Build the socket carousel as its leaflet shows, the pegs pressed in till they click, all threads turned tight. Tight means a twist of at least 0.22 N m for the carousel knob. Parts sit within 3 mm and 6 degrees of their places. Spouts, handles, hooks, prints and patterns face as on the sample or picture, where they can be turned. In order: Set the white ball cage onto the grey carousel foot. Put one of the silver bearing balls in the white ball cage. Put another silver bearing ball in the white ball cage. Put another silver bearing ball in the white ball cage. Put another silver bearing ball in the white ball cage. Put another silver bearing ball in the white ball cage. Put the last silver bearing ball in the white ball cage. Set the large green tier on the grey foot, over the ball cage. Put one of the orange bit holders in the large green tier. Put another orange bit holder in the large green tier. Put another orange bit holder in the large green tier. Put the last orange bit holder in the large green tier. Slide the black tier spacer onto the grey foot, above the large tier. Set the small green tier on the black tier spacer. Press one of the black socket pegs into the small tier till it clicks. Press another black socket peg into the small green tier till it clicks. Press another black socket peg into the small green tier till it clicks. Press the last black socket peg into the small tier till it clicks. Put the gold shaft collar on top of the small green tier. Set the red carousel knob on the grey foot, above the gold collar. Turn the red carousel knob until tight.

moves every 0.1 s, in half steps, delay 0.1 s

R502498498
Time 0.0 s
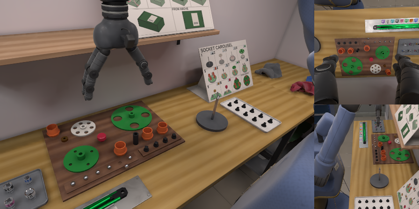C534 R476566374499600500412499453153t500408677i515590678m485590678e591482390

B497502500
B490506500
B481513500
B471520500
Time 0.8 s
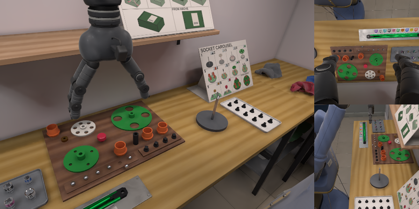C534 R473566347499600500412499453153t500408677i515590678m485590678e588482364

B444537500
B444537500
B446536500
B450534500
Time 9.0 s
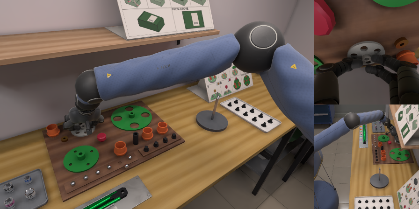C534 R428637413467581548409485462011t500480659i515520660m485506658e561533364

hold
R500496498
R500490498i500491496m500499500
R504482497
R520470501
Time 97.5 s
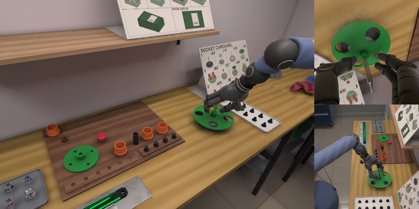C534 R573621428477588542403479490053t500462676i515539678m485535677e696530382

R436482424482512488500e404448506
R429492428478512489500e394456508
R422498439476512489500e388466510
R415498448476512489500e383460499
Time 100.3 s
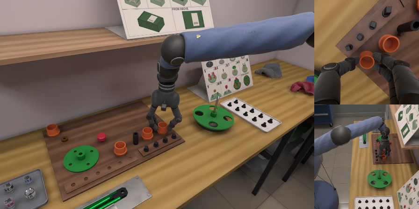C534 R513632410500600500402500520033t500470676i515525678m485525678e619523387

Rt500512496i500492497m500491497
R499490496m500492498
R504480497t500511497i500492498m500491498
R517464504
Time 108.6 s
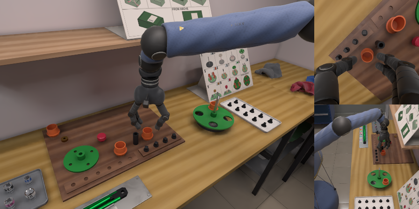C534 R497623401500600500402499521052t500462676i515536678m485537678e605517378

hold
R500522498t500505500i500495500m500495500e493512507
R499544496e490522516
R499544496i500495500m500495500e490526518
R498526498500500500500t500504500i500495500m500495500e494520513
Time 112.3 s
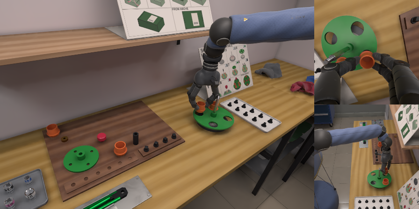C534 R558621437499600501401499486030t500472676i515525678m485525678e654512381

hold
hold
R500506498e502518514
R498516498498500500500e505530523
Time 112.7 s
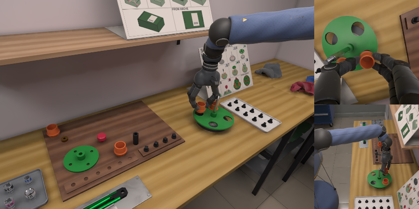C534 R558621437500600500401500486030t500472676i515525678m485525678e653513382

R498524498e508534527
R498522498e508532525
R500518498
R499510496
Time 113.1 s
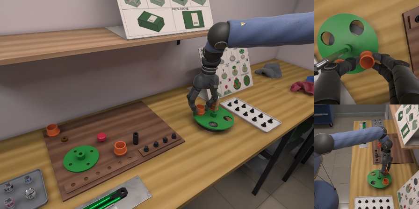C534 R558626437499600499401499486030t500472676i515525678m485525678e655519386

R499504496
hold
hold
hold
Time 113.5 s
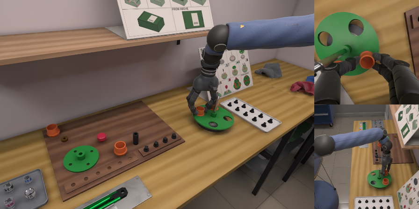C534 R558628437500600499401499486030t500472676i515525678m485525678e655519386

Rt500509498i500493498m500493498
R500496498t500503499i500498499m500498499
Rt500499500i500501500m500501500
R500494498t500498500i500502500m500502500
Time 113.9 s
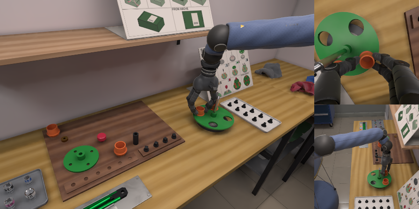C534 R558628437500600499401499486031t500472676i515525678m485525678e655519386

R498486498t500497500i500503500m500503500
R496474499t500496500i500504500m500504500
R486458504t500491500i500510500m500510500
R473444508t500494500
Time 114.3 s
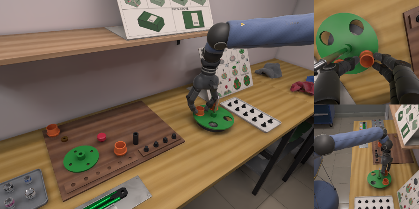C534 R558624438499600499401499486039t500468676i515529678m485529678e653517385

R453442485500496500500t500496500i500506500m500506500e457476482
R436450453502494500500e455472480
R435466427502492500500e461478483
R437480414500490500500e468486489
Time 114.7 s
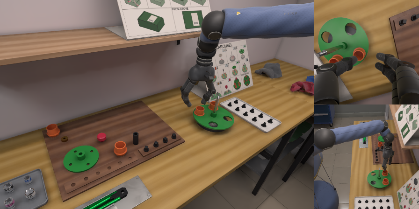C534 R547614432499600500401499483052t500462676i515536678m485536678e645511381

R440494410500488500500e469494493
R438496408500488500500e465494495
R435498413498488500500e459496494
R431498417498488500500e453496495
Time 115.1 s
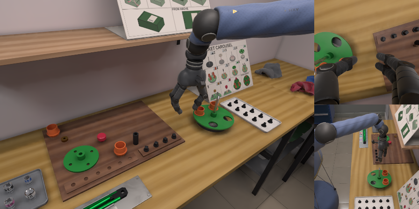C534 R534612414500600500403500475052t500462676i515536678m485536678e637509378

R426500422500488500500e444498492
R420498425500488500500e436498491
R415500430498488500500e428502488
R412498438498488502500e425502487
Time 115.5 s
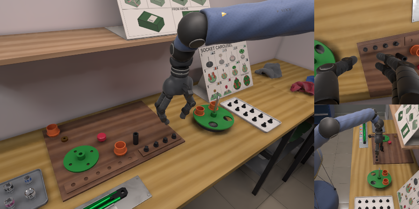C534 R518613398500600500406500466052t500462676i515536678m485536678e623507375

R409498445500488502500
R405498447500488502500
R404504452500490500500
R403510458500490500500e405514476
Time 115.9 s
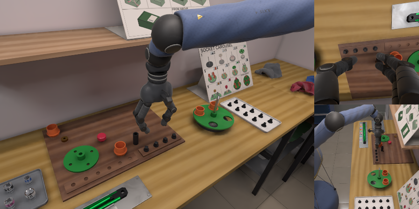C534 R498613386500600500409500458052t500462676i515536678m485536678e605508371

R402520464500492502500e405520476
R407528471500494502500e412528481
R425538483500496502500
R445540494
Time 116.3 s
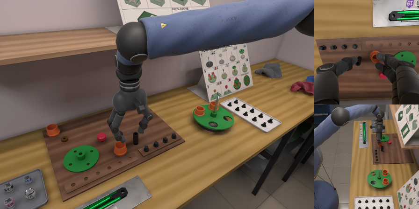C534 R478618380500600500411500453052t500462676i515536678m485536678e586513365

R472526500
hold
hold
hold
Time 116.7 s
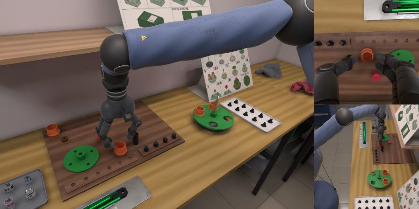C534 R473623380500600500412500453052t500462676i515536678m485536678e583516366

R499522496t500504500i500496500m500496500
R499544496i500495500m500495500
R500544498t500505500i500495500m500495500
R500526498t500505500i500495500m500495500
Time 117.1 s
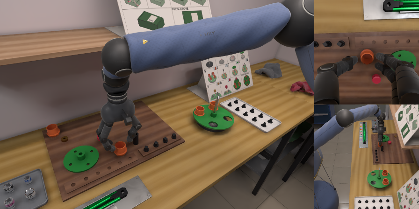C534 R472629380500600500412500453045t500466676i515533678m485533678e582519369

R499512496t500505500i500495500m500495500
Rt500504500i500495500m500495500
R500502498t500504500i500495500m500495500
Rt500504500i500495500m500495500
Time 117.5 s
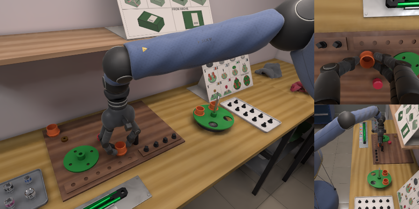C534 R472632380499600500412500453034t500471676i515527678m485527678e582520370

Rt500499500i500499500m500499500
Rt500503499i500497499m500497499
R500498498t500508498i500494498m500494498
Rt500512496i500491497m500491497
hold
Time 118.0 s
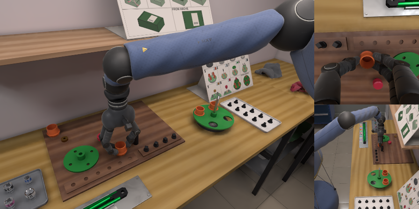C534 R473632380499600500412500453030t500473676i515525678m485525678e582520370

R500490498t500511496i500491497m500491497
R503480495t500511497e499488490
R521466493
R543454490
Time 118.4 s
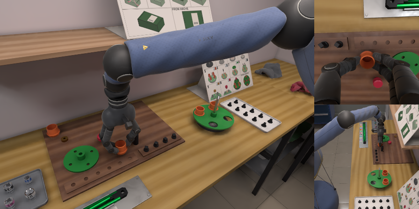C534 R474629379500600500412500453030t500473676i515525678m485525678e584517369

R574450493
R597456502
R606466509e600472520
R609476512e600476518
